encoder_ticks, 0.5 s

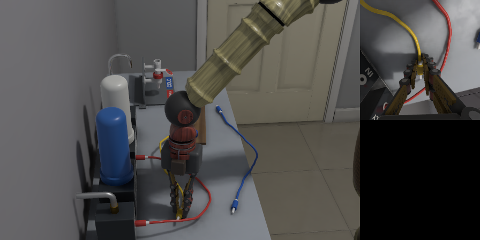R joints 13 49 22 66 8 41 -69, 746 -135 879, 6 8 -99, -77 64 0, 13. Torso joints 317. Camera 1125 622 1717, -37 -74 -56, -89 45 -1
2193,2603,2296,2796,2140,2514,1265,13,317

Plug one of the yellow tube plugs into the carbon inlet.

2182,2593,2290,2800,2115,2503,1539,0,317
